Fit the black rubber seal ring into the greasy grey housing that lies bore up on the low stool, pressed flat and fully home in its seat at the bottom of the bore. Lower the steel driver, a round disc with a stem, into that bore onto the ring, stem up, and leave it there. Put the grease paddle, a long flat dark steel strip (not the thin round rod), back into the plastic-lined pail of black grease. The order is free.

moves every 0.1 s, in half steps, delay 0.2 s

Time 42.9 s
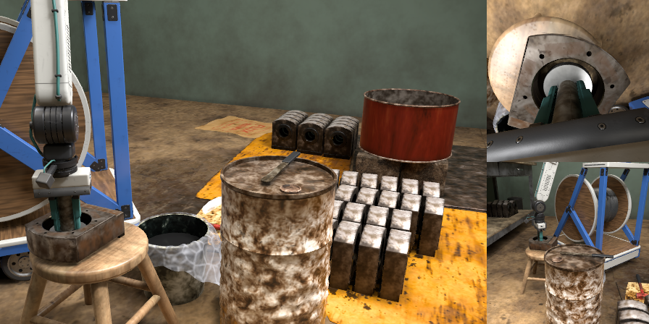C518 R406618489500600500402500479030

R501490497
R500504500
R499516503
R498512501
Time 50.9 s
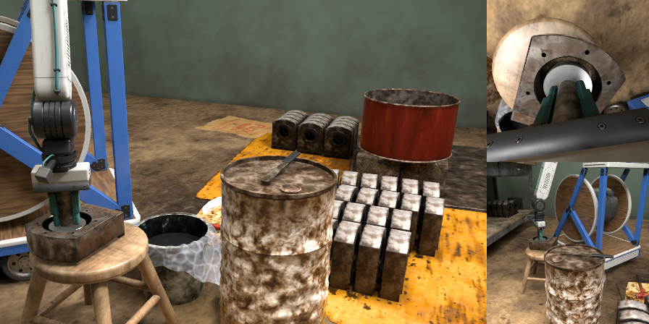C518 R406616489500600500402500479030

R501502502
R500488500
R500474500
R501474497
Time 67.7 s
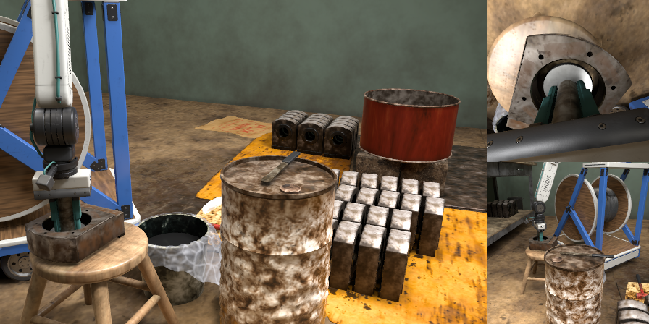C518 R406619489500600500402500479030

R501472497
R500488500
R498512501
R500526500
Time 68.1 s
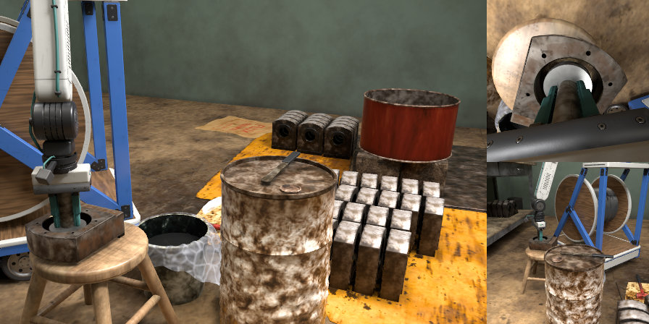C518 R406616489500600500402500479030

R501520502
R500496500
hold
R500494500
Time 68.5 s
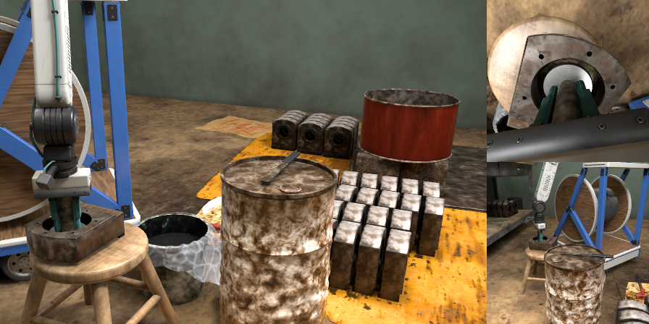C518 R406619489500600500402500479030

hold
hold
R500500500
R500502500
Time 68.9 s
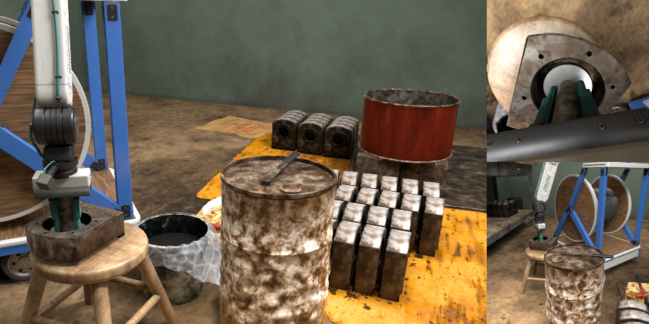C518 R406619489500600500402500479030

R500508500
R499514503
R499518503
R499522503
R500524504
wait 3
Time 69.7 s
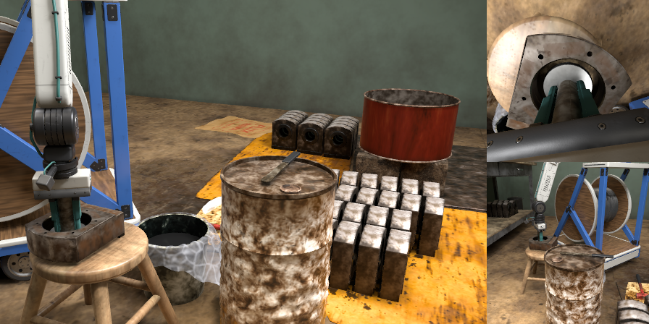C518 R406619489500600500402500479030

hold
R499528505
R498534508
R499538510
R499542510
hold
R497542511500502500500
R497542511500508500500
R497542511500518500500
R497542511500526500500
R498542513500530500500
R498542513500532500500
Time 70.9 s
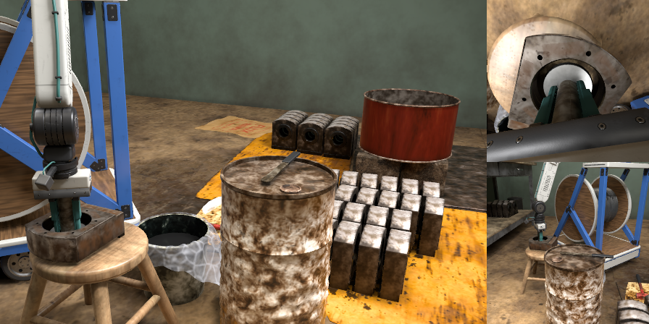C518 R406619489500600500402500481030

R498542513500530500500
R498542513500522500500
hold
R498542513500502500500
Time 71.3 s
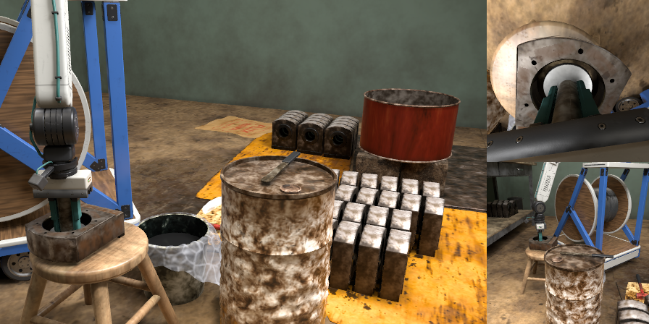C518 R406619489500600500400500497030

R498542513500494500500
R498542513500484500500
R498542513500476500500
R498542513500470500500
R498542513500470500500
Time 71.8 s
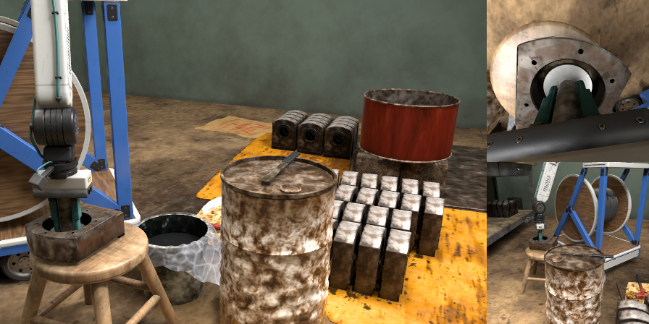C518 R406619489500600500400500494030

R498542513500472500500
R498542513500476500500
R498542513500488500500
R497542514500496500500
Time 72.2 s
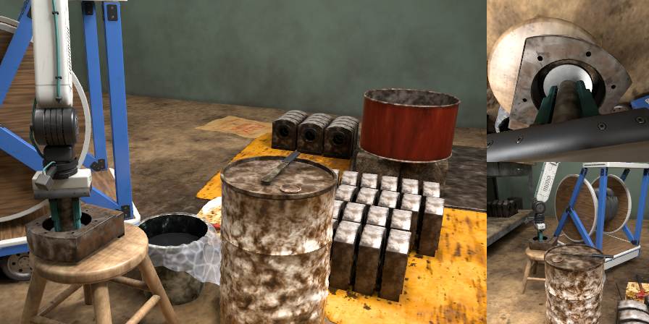C518 R406619489500600500402500480030

R497542514500498500500
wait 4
R498526508
R498508504
R498492501
R498476501
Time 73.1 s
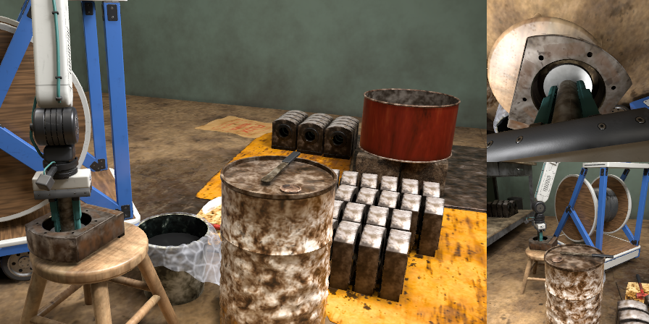C518 R406619489500600500402500479030

R501474497
R501486497
R499512503
R499528503
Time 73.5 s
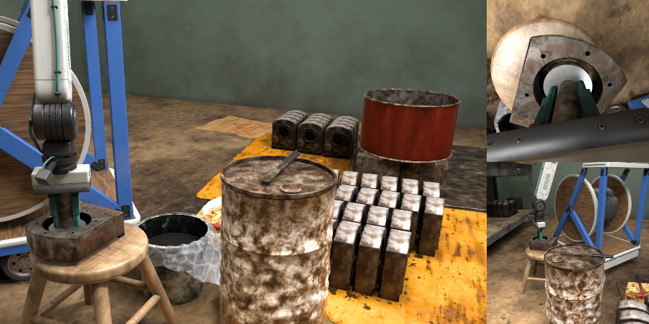C518 R406616489500600500402500478030

R499520503
R500494500
hold
R501496497
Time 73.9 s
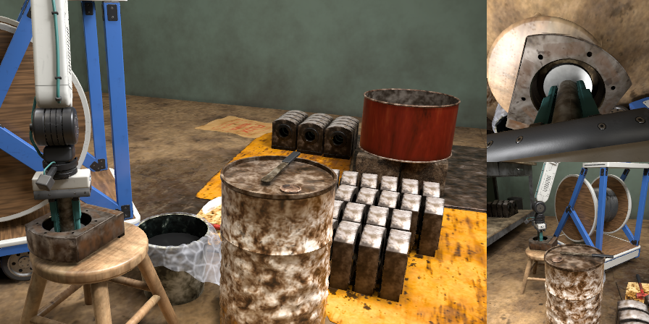C518 R406619489500600500402500479030

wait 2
R500484500
R500474500
R500476500
R500492500
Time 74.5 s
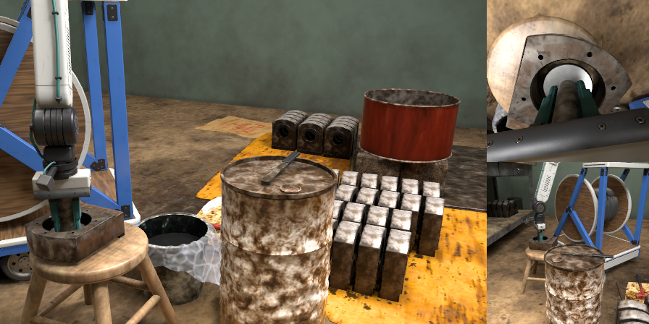C518 R406619489500600500402500479030

R500514500
R499528503
R499520503
hold
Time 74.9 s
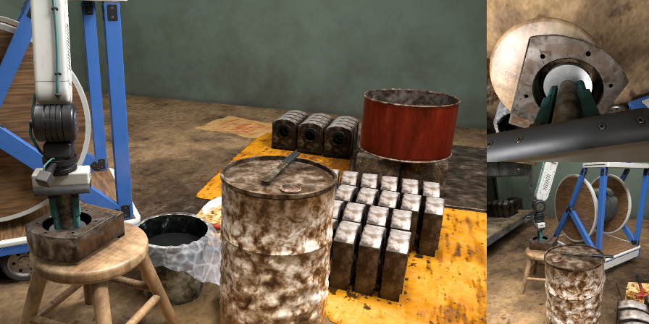C518 R406618489500600500402500479030

R500506500
R500502500
hold
R500500500
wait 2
R500484500
R499470498
R501472497
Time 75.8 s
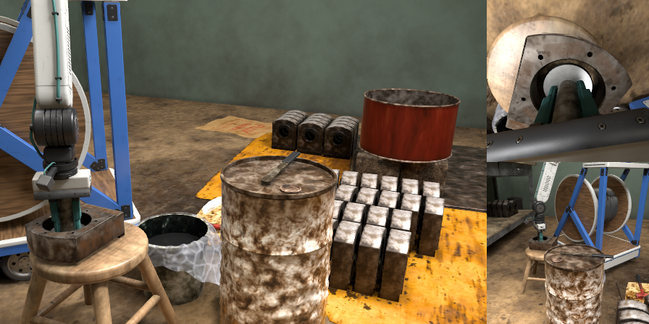C518 R406619489500600500402500479030

R502490499
R499516503
R499532503
R499524503
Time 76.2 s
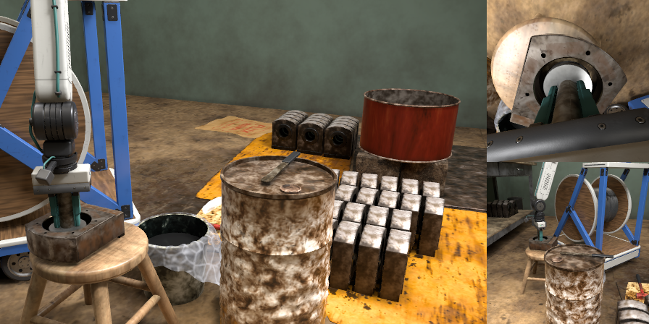C518 R406617489500600500402500479030

hold
R500506500
R501502497
hold
R501500497
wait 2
R501486497
R501474497
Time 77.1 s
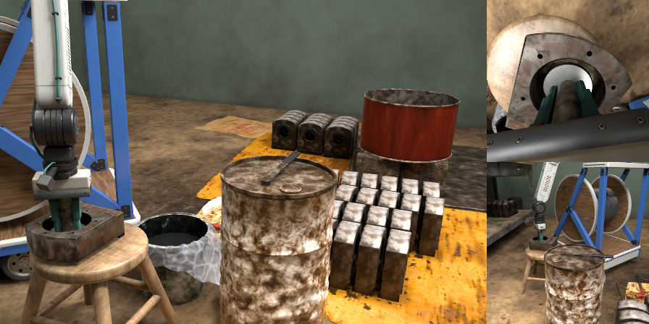C518 R406619489500600500402500479030

R501476497
R500490500
R499512503
R499528503
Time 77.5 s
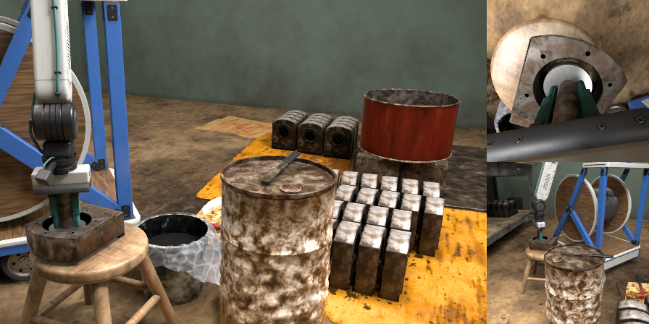C518 R406617489500600500402500479030

R499520503
hold
R500506500
R500502500
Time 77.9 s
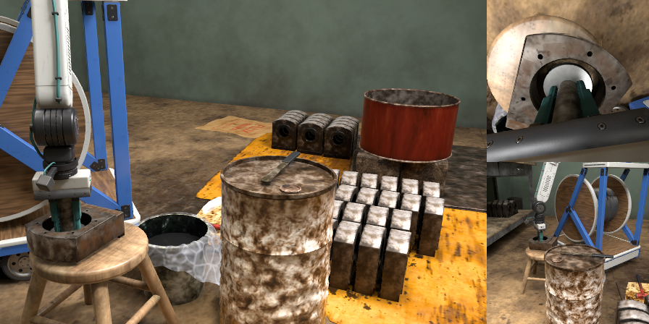C518 R406619489500600500402500479030

hold
R502500499
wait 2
R501484497
R501470497
R501472497
R500490500
R499516503
R499532503
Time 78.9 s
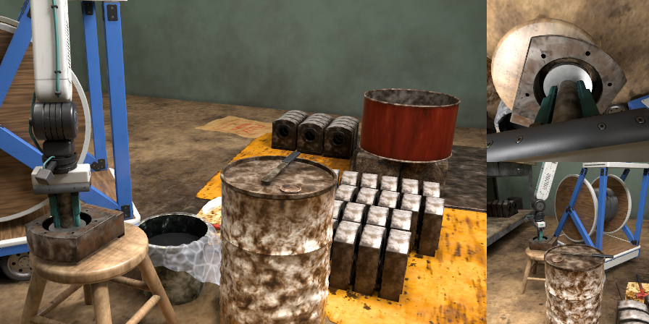C518 R406616489500600500402500479030

R499524503
hold
R500506500
R500502500
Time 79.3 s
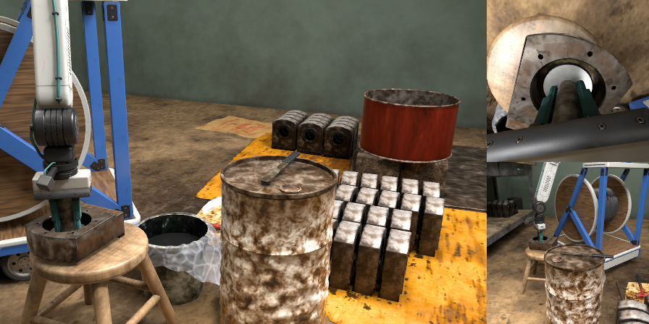C518 R406619489500600500402500479030

hold
R500500500
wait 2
R501476497
R501456497
R501460497
R500488500
R500522500
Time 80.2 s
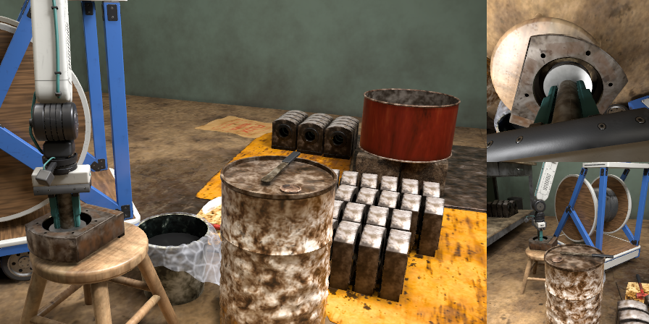C518 R406615489500600500402500479030

R498542501
R499528503
R500506500
R500504500
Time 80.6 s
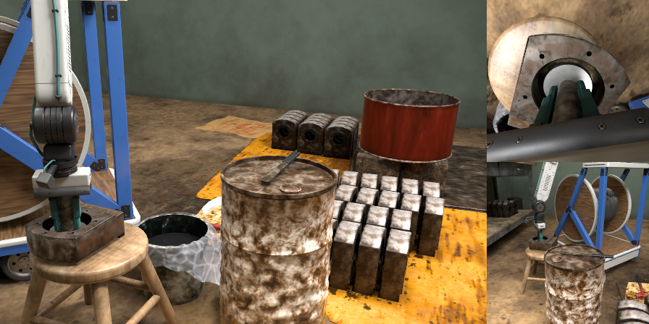C518 R406619489500600500402500478030

R500502500
R500500500
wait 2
R502476499
R501456497
R500460496
R500488500
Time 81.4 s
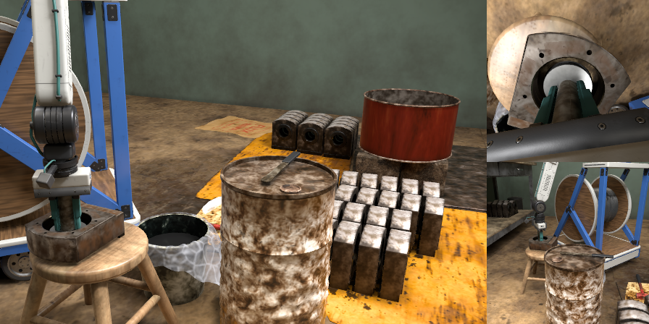C518 R406617489500600500402500479030

R501522502
R499542503
R499528503
R500494500
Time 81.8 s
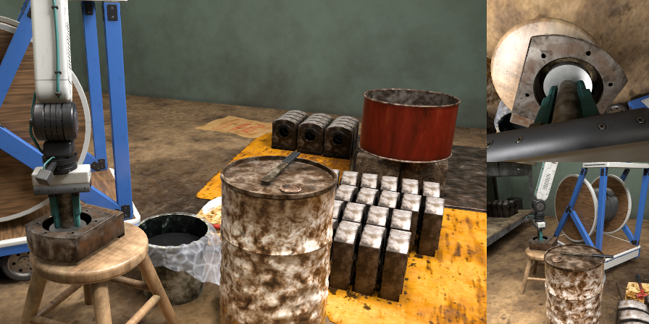C518 R406618489500600500402500479030

hold
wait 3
R500496500
R500502500
R498510501500500500500
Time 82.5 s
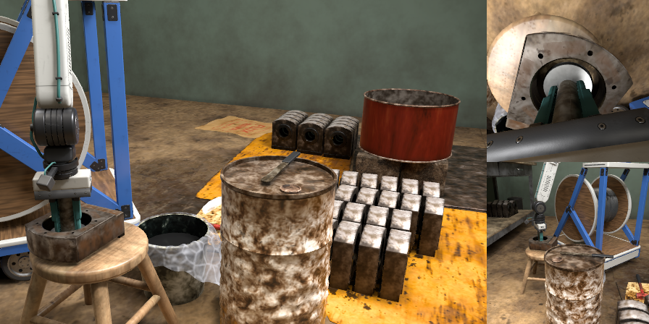C518 R406619489500600500402500479030

R498522504
R498534508
R497552514
R495568519
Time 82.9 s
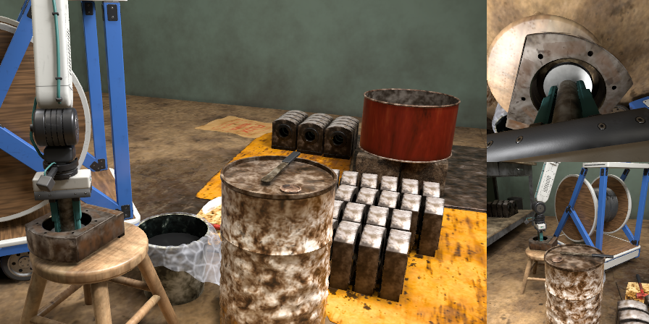C518 R406620489500600500402500479030

R500496500
hold
hold
hold
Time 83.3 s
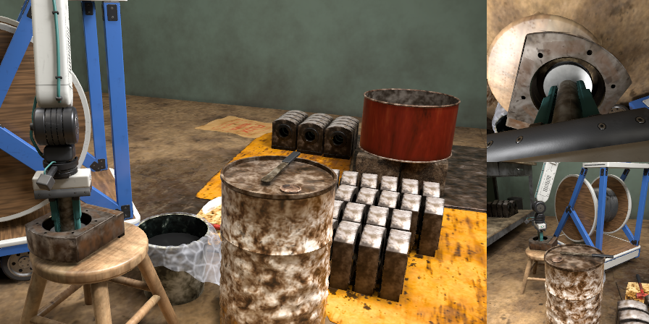C518 R406618489500600500402500479030

R501498497
hold
R500502500
R500510500
R499520503
R499532505
R497548511
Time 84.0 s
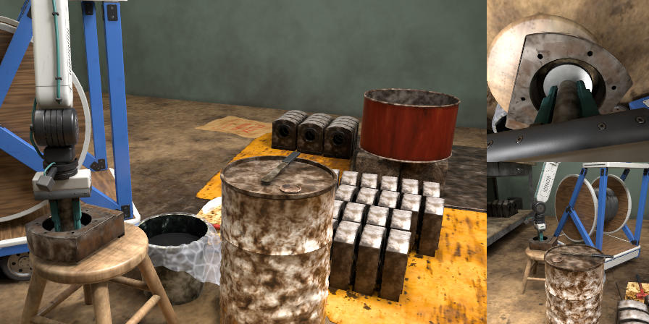C518 R406620489500600500402500479030

R496568516
R497576518
R500498500
R500498500500500500500
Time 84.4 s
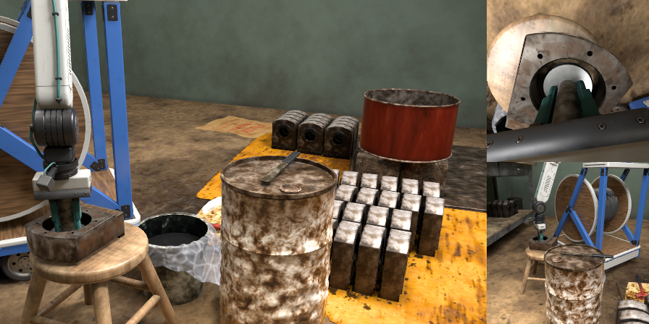C518 R406620489500600500402500479030

hold
hold
R500494500
R500498500
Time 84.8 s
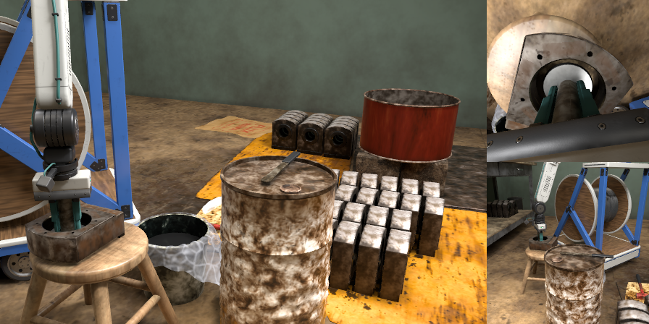C518 R406620489500600500402500479030

R501506502
R499516503
R500528507
R497542511
R497562518
R496572521
R500496500
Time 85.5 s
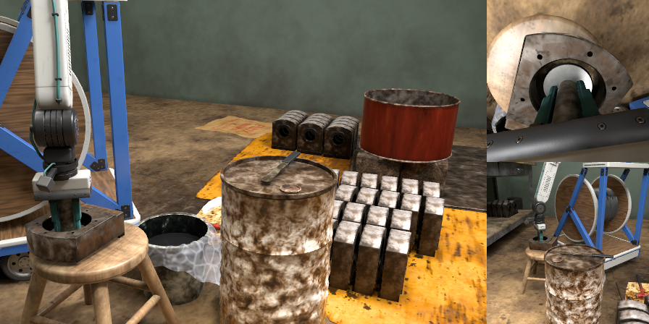C518 R406620489500600500402500479030

hold
hold
R500498500
hold
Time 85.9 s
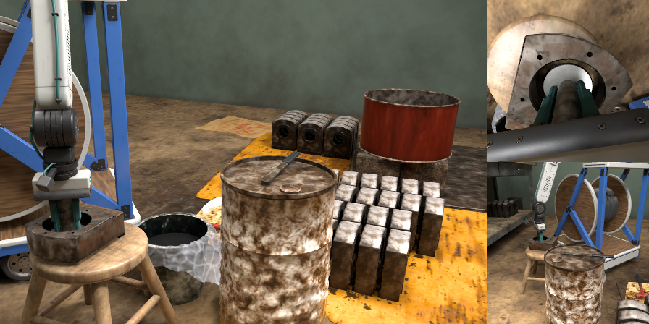C518 R406620489500600500402500479030

hold
R500506500
R501514502
R500526504
R499540510
R498558515
R498574520
R500496500
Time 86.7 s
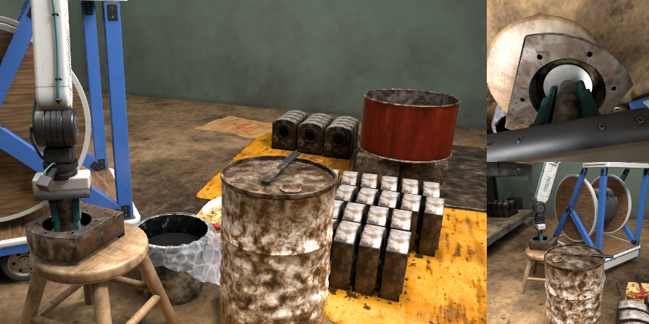C518 R406620489500600500402500479030

hold
R500502496
hold
hold
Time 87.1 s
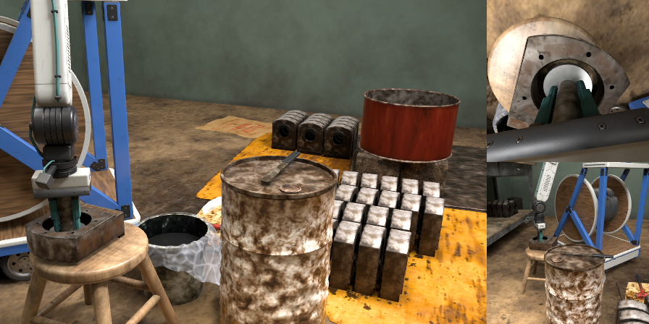C518 R406619489500600500402500479030

R502494496
R503490493
hold
R501494497
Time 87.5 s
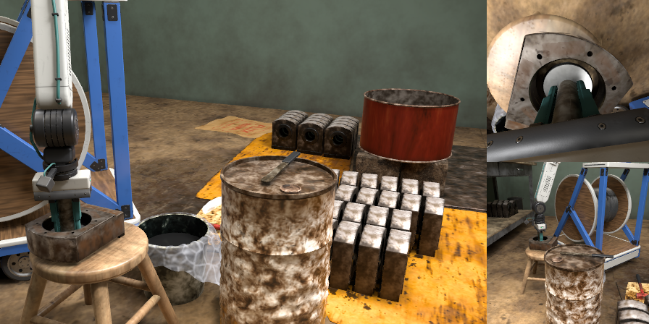C518 R406620489500600501402500479030

R500502500
R499510503
R499522505
R499538510
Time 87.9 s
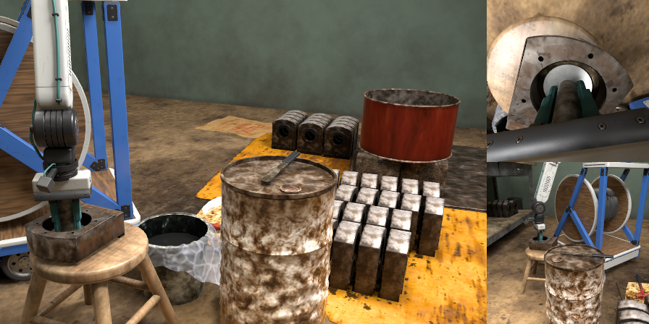C518 R406620489500600501402500479030

R498556513
R497570518
R500496500
hold
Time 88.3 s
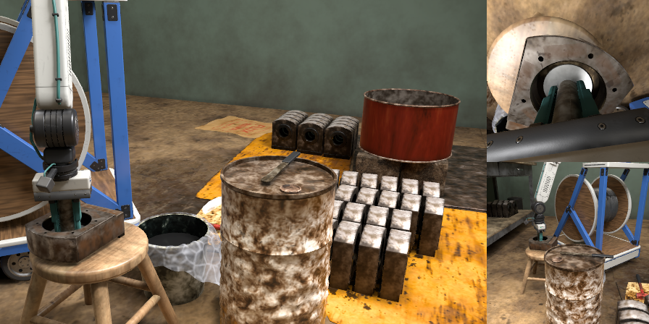C518 R406620489500600500402500479030

hold
R502502499
hold
hold
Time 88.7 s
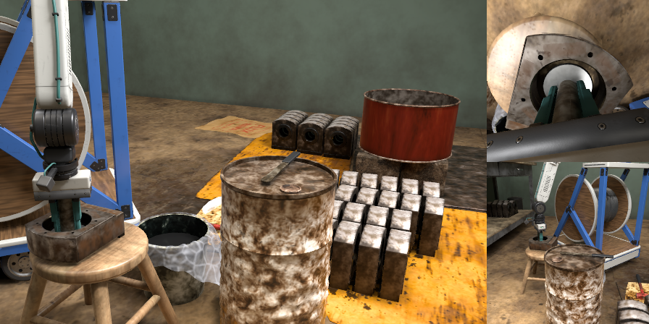C518 R406620489500600500402500479030

R501492497
R502490499
hold
R500494500
R500502500
